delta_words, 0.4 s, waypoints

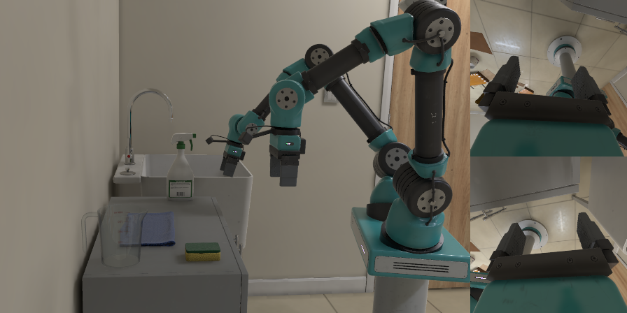R -19 404 1983, -26 96 -6, -15 2 99, 92. L 123 255 1204, 0 100 0, -15 0 99, 92. Camera 529, 1 17 99, 100 -4 0

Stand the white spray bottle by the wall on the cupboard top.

R left 23 down 15 near 8 tipnear 5 ccw 2 tipleft 10
